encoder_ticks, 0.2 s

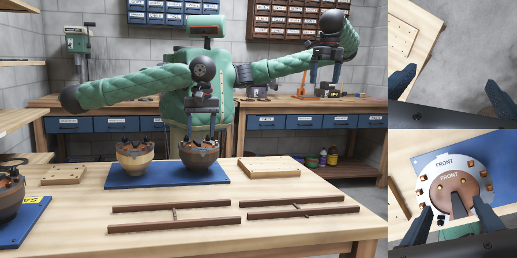R joints 73 62 -62 116 -92 104 71, 683 -347 965, 0 0 -100, -33 -94 0, 64. L joints 111 42 -92 104 -72 98 -117, 734 147 1141, 0 0 -100, 0 100 0, 110. Torso joints 569. Base. Camera 1479 -758 1198, -87 42 -24, 43 90 2
2881,2753,1338,3369,1003,3235,2861,64,3315,2520,1002,3230,1231,3162,721,110,569,0,0,2048

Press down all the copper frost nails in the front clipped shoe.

2875,2757,1337,3363,997,3229,2813,95,3315,2521,1002,3231,1231,3161,721,110,570,0,0,2048
